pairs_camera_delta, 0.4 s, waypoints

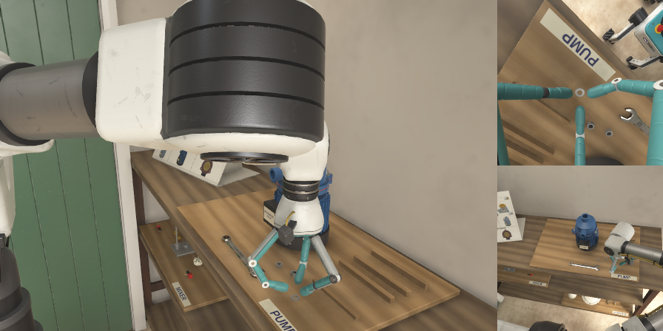R 83 241 706, -1 95 31, -62 -25 74, 25, tips 0 -19 168, 16 9 167, -16 10 167. Camera 460, 1 -95 -31

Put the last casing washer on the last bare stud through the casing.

position x=+0 y=+19 z=+6 rotation rx=+0.1 ry=+0.0 rz=+0.0 grip=-1 thumb thumb_x=+0 thumb_y=+0 thumb_z=+0 index index_x=+0 index_y=+0 index_z=+0 middle middle_x=+0 middle_y=+0 middle_z=+0
